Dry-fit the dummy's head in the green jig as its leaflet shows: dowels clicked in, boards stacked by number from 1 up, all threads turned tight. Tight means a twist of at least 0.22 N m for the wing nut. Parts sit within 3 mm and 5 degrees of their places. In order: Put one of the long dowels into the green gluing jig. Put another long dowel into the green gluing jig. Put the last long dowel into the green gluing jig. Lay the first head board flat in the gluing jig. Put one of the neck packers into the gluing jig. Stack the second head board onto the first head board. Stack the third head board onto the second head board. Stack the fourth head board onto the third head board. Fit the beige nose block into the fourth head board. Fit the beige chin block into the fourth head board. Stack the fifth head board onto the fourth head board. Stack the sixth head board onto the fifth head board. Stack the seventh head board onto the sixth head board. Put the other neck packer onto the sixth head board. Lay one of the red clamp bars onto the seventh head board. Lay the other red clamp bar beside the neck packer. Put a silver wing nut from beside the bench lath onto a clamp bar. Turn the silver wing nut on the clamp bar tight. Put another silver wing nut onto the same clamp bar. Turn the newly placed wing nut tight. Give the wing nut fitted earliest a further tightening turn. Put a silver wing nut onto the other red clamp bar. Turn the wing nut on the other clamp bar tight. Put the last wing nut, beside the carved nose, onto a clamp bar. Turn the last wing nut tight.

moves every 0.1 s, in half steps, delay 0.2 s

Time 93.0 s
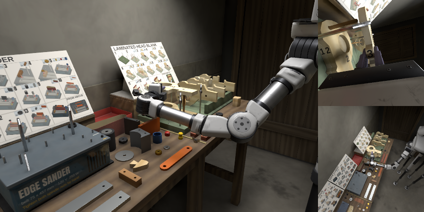C519 R503563506532500595501400500017e567573415

R500500500501500498500
hold
hold
R504506500
R508512502501498498500
R506520501
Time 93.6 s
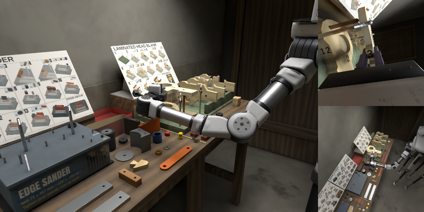C519 R503563506533500595500400500017e567573415

R503522499
R498524499
R498522499
R500514500
R500506500
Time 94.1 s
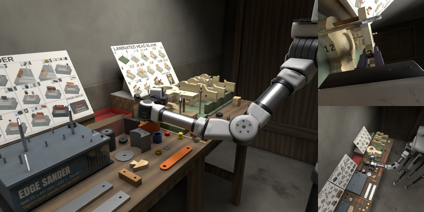C519 R504568506532500595500400500017e569575416

hold
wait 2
R500500500500500500510
R500500500500500500506
hold
hold
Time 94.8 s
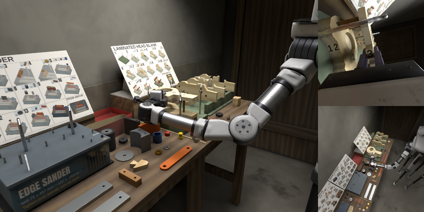C519 R504570506532500595500400500017e569575416

R501500498495500502504
R499508497484500506500
R500516496476500509510
R498520495473500510500
R499522497472500509510
